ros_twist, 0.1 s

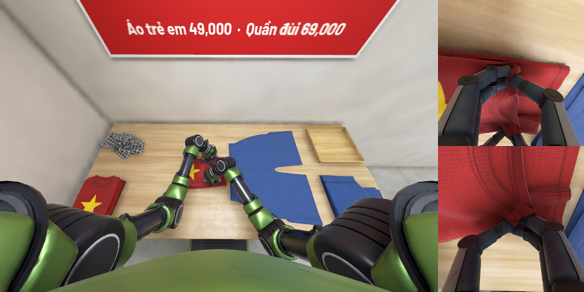R 392 38 825, 0 0 -100, 14 -99 0, 0, tips 0 -5 139, 12 8 143, -12 5 142. L 537 58 823, 0 0 -100, 14 -99 0, 0, tips 0 4 139, 12 -8 143, -12 -9 143. Base. Head 0 57. Camera 103 0 1678, 54 0 -84, 0 -100 0

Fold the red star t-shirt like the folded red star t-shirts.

right_twist: {linear: {x: 0.000, y: 0.008, z: -0.002}, angular: {x: 0.00, y: 0.00, z: 0.00}}
right_gripper: {position: 0.000}
right_thumb: {thumb_x: 0.000, thumb_y: 0.011, thumb_z: -0.005}
right_index: {index_x: 0.000, index_y: -0.015, index_z: -0.005}
right_middle: {middle_x: 0.000, middle_y: -0.011, middle_z: -0.006}
left_twist: {linear: {x: 0.002, y: 0.007, z: -0.005}, angular: {x: 0.00, y: 0.00, z: 0.00}}
left_gripper: {position: 0.000}
left_thumb: {thumb_x: 0.000, thumb_y: -0.011, thumb_z: -0.005}
left_index: {index_x: 0.000, index_y: 0.011, index_z: -0.006}
left_middle: {middle_x: 0.000, middle_y: 0.010, middle_z: -0.006}
cmd_vel: {linear: {x: 0.000, y: 0.000}, angular: {z: 0.00}}
head: {pan: 0.00, tilt: 0.00}
